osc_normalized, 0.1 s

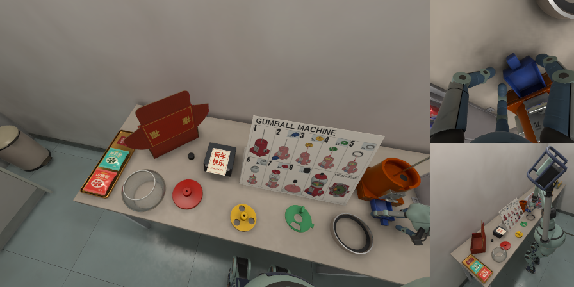R 324 -387 26, 15 1 -99, 89 42 14, 62, tips 0 -23 147, 61 36 147, -20 12 146. Base. Camera 42 226 736, 55 12 -83, 22 -98 0

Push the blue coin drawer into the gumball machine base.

[-0.099, -0.048, 0.000, -0.022, 0.003, -0.083, 0.13, 0.000, 0.000, 0.000, 0.000, 0.000, 0.000, 0.000, 0.000, 0.000, 0.000, 0.000, 0.000]
